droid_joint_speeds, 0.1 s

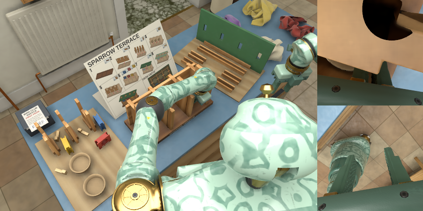R joints 107 65 -96 112 -121 115 10, 415 -322 264, 1 0 -100, -1 -100 0, 44. L joints 80 -6 -100 53 96 -86 30, 546 -42 65, 23 5 -97, -84 -49 -22, 6. Torso joints 425. Base. Camera -79 210 1005, 55 -8 -83, -14 -99 0

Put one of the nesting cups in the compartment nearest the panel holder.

[0.00, 0.00, 0.00, 0.00, 0.00, 0.00, 0.00, 0.60, -0.03, -0.02, 0.00, -0.06, -0.02, 0.03, -0.04, 1.00, 0.000, 0.000, 0.000, 0.00]
